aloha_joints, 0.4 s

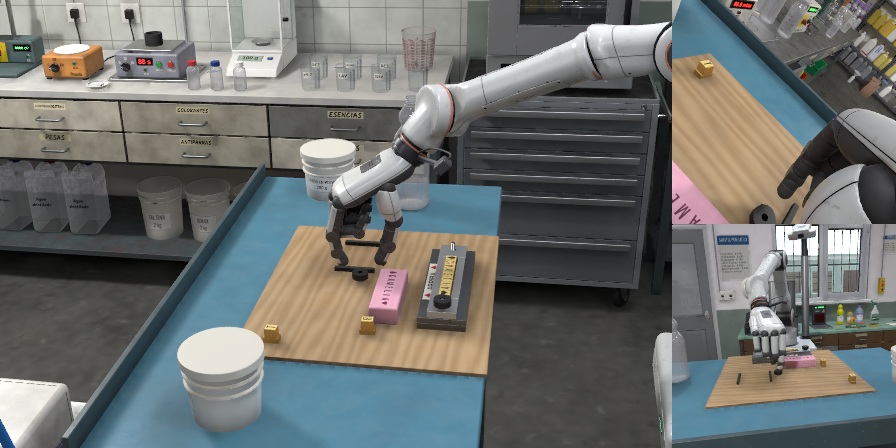R joints 16 16 100 26 41 -69, 692 -79 52, 4 1 -100, 95 29 4, 25, tips 21 34 177, 21 100 178, 9 62 105, -14 57 94, -30 55 84. Torso joints 436. Base. Camera 359 1329 795, 23 -87 -43, -97 -24 -4
[0.277, 0.276, 1.748, 0.456, 0.717, -1.197, 0.19, 0.021, 0.034, 0.177, 0.021, 0.100, 0.178, 0.009, 0.062, 0.105, -0.014, 0.057, 0.094, -0.030, 0.055, 0.084, 0.436, 0.000, 0.000, 0.000]

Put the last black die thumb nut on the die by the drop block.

[0.261, 0.303, 1.759, 0.478, 0.673, -1.205, 0.15, 0.021, 0.038, 0.177, 0.021, 0.096, 0.178, 0.009, 0.062, 0.106, -0.014, 0.057, 0.093, -0.030, 0.055, 0.084, 0.436, 0.000, 0.000, 0.000]
